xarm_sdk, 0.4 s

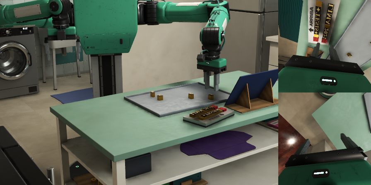R 573 -199 1100, 0 0 -100, 0 100 0, 110. L 710 390 976, -4 5 -100, -80 -61 0, 34. Base. Camera 2295 -88 1450, -95 11 -29, 12 99 -2
right.set_servo_cartesian([573.5, -198.9, 1099.6, -179.9, -0.1, 180.0])
right.set_gripper_position(850)
left.set_servo_cartesian([710.2, 390.3, 975.7, 179.8, 3.5, -52.8])
left.set_gripper_position(261)
base.move(0.0, 0.0, 0.0)

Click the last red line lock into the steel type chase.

right.set_servo_cartesian([573.8, -199.0, 1099.7, -179.9, -0.1, 180.0])
left.set_servo_cartesian([721.1, 374.7, 1008.5, 179.6, 0.1, -52.8])
base.move(0.0, 0.1, 0.0)
